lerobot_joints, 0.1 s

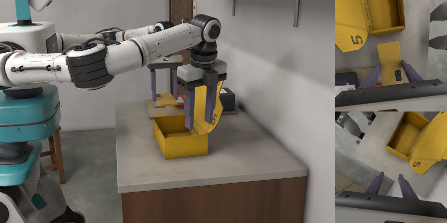R joints 97 43 -84 69 -80 97 -86, 557 -279 997, -1 18 -98, 91 40 6, 55. L joints 85 30 -75 83 -95 103 -35, 522 163 947, -1 1 -100, -100 -6 1, 74. Torso joints 338. Base. Camera 342 -1226 1337, 13 94 -31, 99 -14 -2
{"right_j1.pos": 96.6, "right_j2.pos": 42.9, "right_j3.pos": -84.2, "right_j4.pos": 69.2, "right_j5.pos": -79.6, "right_j6.pos": 97.3, "right_j7.pos": -86.0, "right_grip.pos": 43, "left_j1.pos": 85.4, "left_j2.pos": 30.3, "left_j3.pos": -75.2, "left_j4.pos": 83.3, "left_j5.pos": -95.3, "left_j6.pos": 102.5, "left_j7.pos": -34.8, "left_grip.pos": 58, "t1.pos": 338.3, "forward.pos": 0.0, "left.pos": 0.0, "turn_left.pos": 0.0}

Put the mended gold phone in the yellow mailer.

{"right_j1.pos": 96.6, "right_j2.pos": 43.0, "right_j3.pos": -84.2, "right_j4.pos": 69.4, "right_j5.pos": -79.6, "right_j6.pos": 97.3, "right_j7.pos": -85.8, "right_grip.pos": 43, "left_j1.pos": 85.4, "left_j2.pos": 26.8, "left_j3.pos": -75.3, "left_j4.pos": 82.3, "left_j5.pos": -95.5, "left_j6.pos": 101.9, "left_j7.pos": -31.9, "left_grip.pos": 54, "t1.pos": 338.4, "forward.pos": 0.2, "left.pos": 0.0, "turn_left.pos": 0.0}
